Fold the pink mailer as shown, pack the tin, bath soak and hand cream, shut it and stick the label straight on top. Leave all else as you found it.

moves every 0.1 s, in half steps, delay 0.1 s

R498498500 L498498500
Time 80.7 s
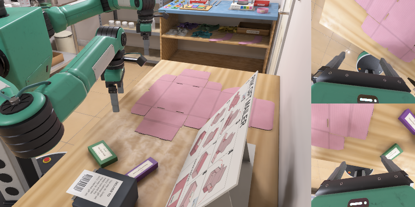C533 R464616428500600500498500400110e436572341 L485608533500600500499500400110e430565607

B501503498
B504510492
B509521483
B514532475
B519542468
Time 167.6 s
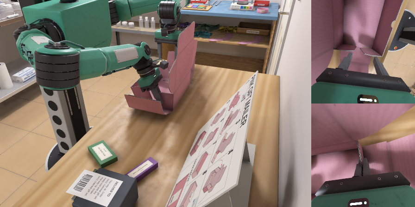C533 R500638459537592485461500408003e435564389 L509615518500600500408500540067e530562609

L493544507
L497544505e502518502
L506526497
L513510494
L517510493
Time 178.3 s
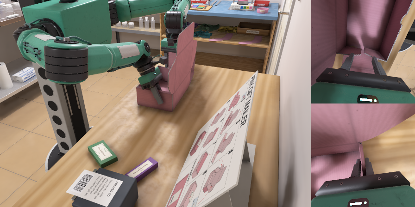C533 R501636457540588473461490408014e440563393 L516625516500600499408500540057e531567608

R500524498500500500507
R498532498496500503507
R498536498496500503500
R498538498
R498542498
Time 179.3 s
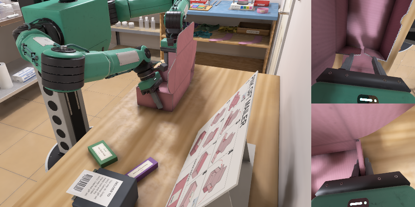C533 R501641457538590477460494408013e438568391 L516625516500600499408500540057e531567608

hold
hold
R506528497496498488505
R506510499502498486500 L498506502
R506500499504498485500 L495486505500498500500
R506494501502496488500 L489466510500492498495
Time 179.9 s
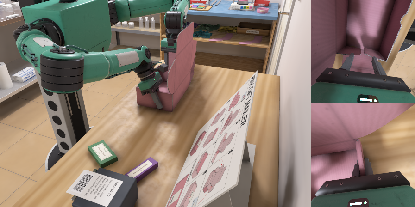C533 R501641457538590480459496409012e437568390 L516625516500600499408500540057e531567608

R504496499 L489452518493480497500
R500496500 L490450524489470496495e488476538
R498498500499500496500 L495452531487464496500e484476549
L499458533487462496495
L506464536487460496500
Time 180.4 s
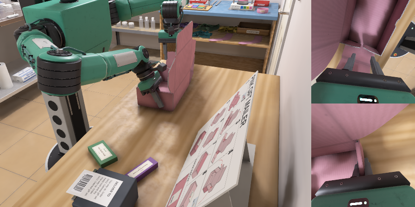C533 R502640457542589482461500408010e435568389 L514616520503600495403504525047e528562616

L512470539489462496495
L521478541489462496500
L527484542487462494494
L529490542487462494500
L531494542487462496495
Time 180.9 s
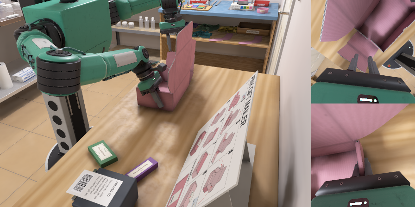C533 R502640457542589482460500408010e435568389 L518608531511598485401509486031e522561631

L533496539489462496500
L535498541489462494495e472508549
L535500541487462494500e469510548
L535502541487462494495e469510546
L534512535487462496500
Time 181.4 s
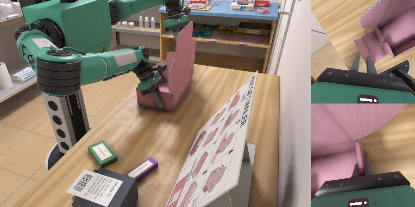C533 R502640457542589482461500408010e435568389 L527607542522595480413510452021e514564645

L533524529489462496495
L527536516489462494500
R500500500 L519542503489462494497
L513546492487462494500
L510548486487462494494
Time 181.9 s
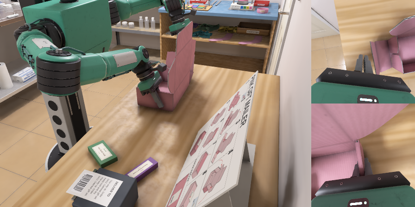C533 R502640457542589482461500408010e435568389 L535614548533592479435506425005e510569652

L508548487487462494500
L506544487489466496500
L503528491493478497500
hold
hold
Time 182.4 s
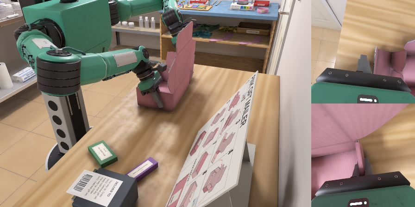C533 R502640457542589482461500408010e435568389 L538625545543588482460500408000e514573647

hold
hold
L486508478500498500500
L475516455e534500450
Re502496502 L468512440500498500500e543496430
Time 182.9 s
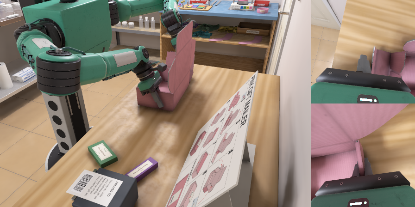C533 R502640458542589482461500408010e435568389 L536627542543588482461500408000e515574646

L470498440
L470484442
L473476446
L475466445
L475462447500500500513
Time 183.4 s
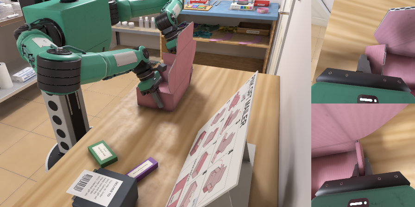C533 R502640457542589482460500408010e435568389 L530625529544588483462500407000e524572629

L475470445e522476434
L475482443498500500540
L475502443498500500532
L475520447500500500530
L478538455502502498500
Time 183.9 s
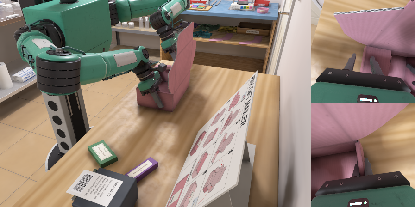C533 R502640457542589482460500408010e435568389 L524620513543588482463500407054e530568612

L485550468506502497495
L494552489513500494500
L501546506521500491494
L502536514521500491500e505502469
L503526516515500493494e500498478
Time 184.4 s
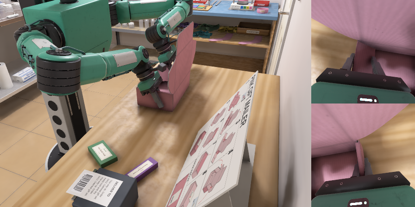C533 R502640457542589482461500408010e435568389 L522631508547588490462510408052e533573598

L505516515508500497500
L507512515504500499494
L507502517
L507502517500500500494
hold
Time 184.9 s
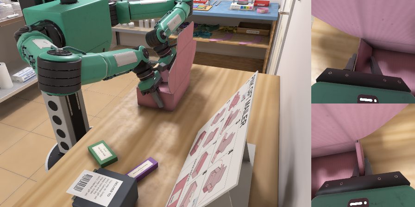C533 R502640458543589482461500408010e436568389 L523635512549587496462517409037e533573597

L503498508502498500494
hold
L501498506502500498494
hold
L501500504502498498494
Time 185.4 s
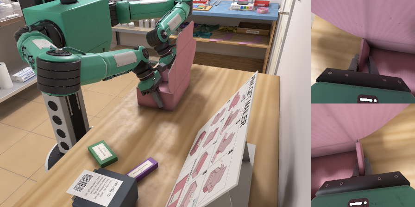C533 R502640458543589483461501408010e435568389 L523635513549587495462516409028e533573599

hold
L500500502502498500494
hold
L498498502504500497494
hold
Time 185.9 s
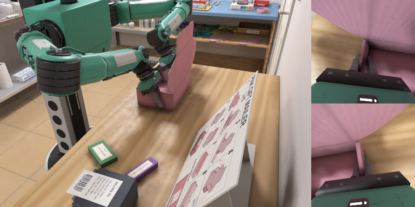C533 R502640458543589482461501408010e435568389 L524635513548587495462515409022e533573600

hold
L498500500504498497494
hold
hold
hold
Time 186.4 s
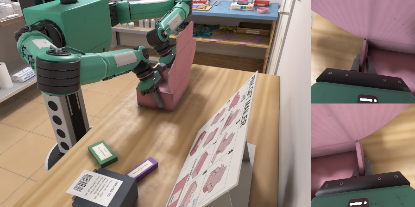C533 R502640458543589482461500408010e435568389 L524635513549587495462516409019e533573600

L500500500504500497494
hold
hold
hold
L498500500504498497494
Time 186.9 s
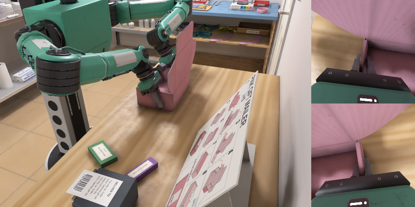C533 R502640457543589482461500408010e435568389 L524635513549587494462515409017e533573600

hold
L498500498504498497504
hold
hold
L498500498506498497504
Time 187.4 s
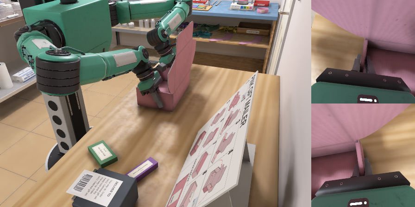C533 R502640457543589482461500408010e435568389 L524635513548587494462515409015e533573601

hold
hold
hold
hold
L498500498492500503507
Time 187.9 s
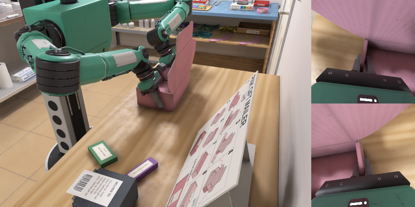C533 R502640457543589482461500408010e435568389 L524635513548587494462515409015e533573600

L497502496483500507500
L500512500488498504507
L500522502500498500507
L498530502504500497507
L498536500
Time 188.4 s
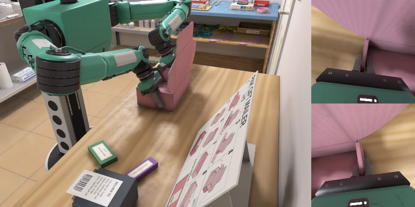C533 R502640457542589482461500408010e435568389 L524637513546588487462506408013e532576605

L500536500
L500538500506498497500
L500542500
L502542500e501518484
L502544500e501518484
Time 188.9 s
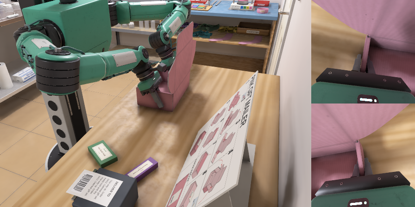C533 R502640457543589482461500408010e435568389 L523640513543589488462507408014e532578605

L504546499e501522484
L504546499e502526486
Le502526486
hold
hold
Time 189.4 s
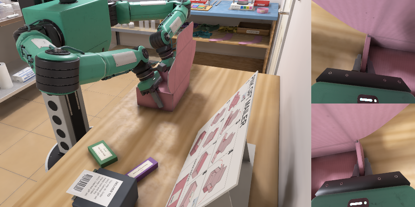C533 R501640457543589482461500408010e435568389 L523641513542590489462506408013e532578605

R500494500498498498516 L506522497496500488512
R500486500496498501528 L504496497492500491524
R496470503e503490506 L500466500491500491500e498486512
R487450508502498500503e489474498 L490438502489498494503e496468515
R472424513507498507500 L471412509495498505500
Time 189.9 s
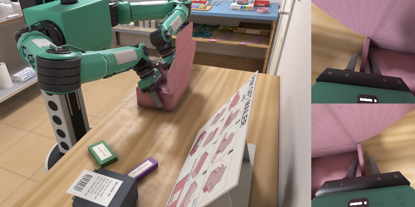C533 R501637457542589481461498408040e435567389 L523637513542590485462503408040e532578607

R462410516511500518500 L462402514503500518500
R466420516510500523500 L468414513507500521500
R475442510507500519500 L477440508507500519500
R487468504504500512500 L487468504
hold
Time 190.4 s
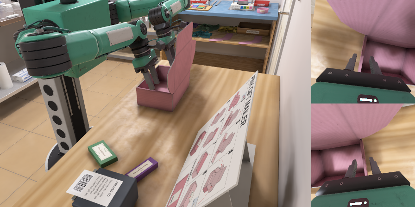C533 R494618461530595488462500407040e431556389 L516618515529595488462500407040e531567609

L496498503
hold
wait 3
R498502500
hold
hold
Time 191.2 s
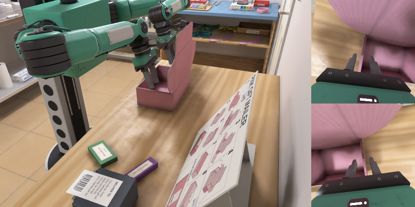C533 R494618461529595488462500407040e431556389 L515617516529595488462500407040e530566610

hold
R479494459502504502503 L503494544503500506500e488494549
R461490419502508502506e412508458 L510488588504500512500
R451486399502512502500e389510451 L512482612504500512500
R451486399500512502503e390514459 L510484614506500511500
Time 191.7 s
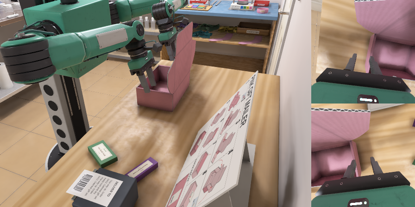C533 R489617450527595488459501409046e422556384 L517616527524596490462500408040e528565619

R453488398503512504500e391520467 L512486612506500513500
R455490400503512504503e395520475 L513486607506500513500
R455490400501512504500 L512486597506500511500
R453488400501512504500 L509488582505500507500
R453488400501512504500 L506492548503500504500
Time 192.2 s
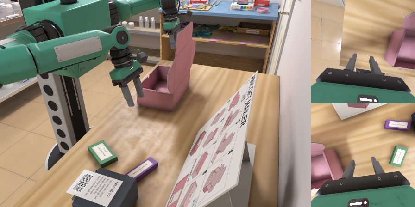C533 R478614424523596488449501414052e393561375 L520612554514599494461500408040e513568648

R453488398500510502505 L501498518
R453490398502510502500
R453492400503512504503e426516506
R453496400501512504500
R453498400501512504503
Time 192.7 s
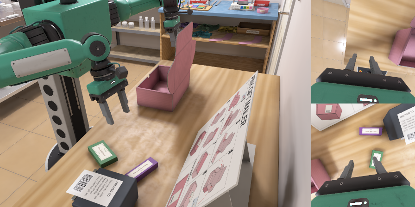C533 R467612400520597488442502419060e369568375 L520612558513599494462500408040e508569653

R453506398501512504500
R453510400500512502500
R453514400500512502500
R454516402501512504505
R456516402501510504500
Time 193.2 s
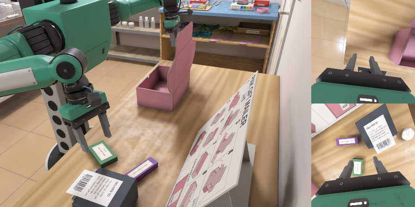C533 R455614373516598488434502425063e355573377 L520612558513599494462500408040e509569653

R456516402502510502503
R454516402502512502500
R454516402500512502503
R454516402501512504500
R454516402501512504503
